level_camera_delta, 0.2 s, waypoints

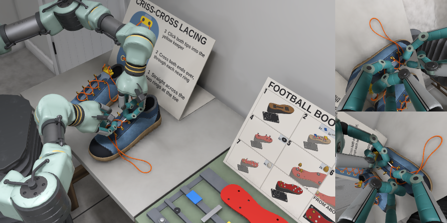R -166 867 857, 51 66 55, -50 75 -44, 18, tips 0 24 115, 12 7 147, -12 7 146. L -124 869 878, -21 95 -22, -64 -30 -71, 12, tips 0 -28 100, 6 -4 145, -5 -5 145. Base. Camera 1000, 0 70 72, 100 0 0

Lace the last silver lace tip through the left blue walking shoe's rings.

R500492507488508486499t500500500i500500500m500500500 L493498510476496496511t500500500i480503488m520502488 B500500500
